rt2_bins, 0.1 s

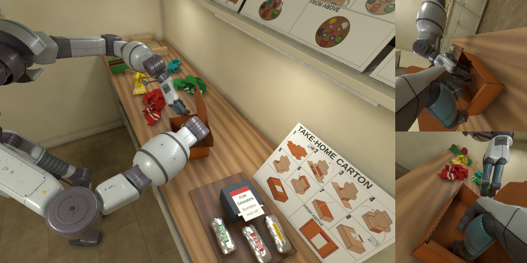R 770 -3 885, 13 7 -99, -17 99 5, 29, tips 25 33 153, 30 83 154, 5 83 155. L 740 151 978, 57 11 -81, -18 98 0, 33, tips 20 -32 153, 30 -86 154, 6 -85 154. Base. Camera 748 -696 1659, 5 71 -70, 100 -6 2

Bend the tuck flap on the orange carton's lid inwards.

0 128 128 128 127 117 131 171 127 127 127 128 128 128 128 128 128 123 134 137 127 142 128 186 128 128 128 128 128 128 128 128 128 128 128 128
